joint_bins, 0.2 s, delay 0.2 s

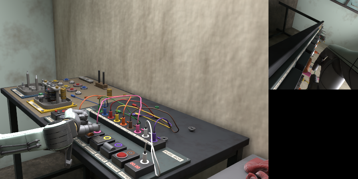R joints 83 -1 108 83 -101 -156, 373 -337 70, 90 -37 -22, 38 93 1, 5, tips 20 39 128, 24 72 132, 8 54 77, -13 51 68. Torso joints 624. Base. Camera -471 -829 476, 89 36 -27, 38 -93 2

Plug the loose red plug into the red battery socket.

131 124 149 124 134 169 49 128 128 127 128 129 128 128 127 132 128 128 130 128 128 128 128
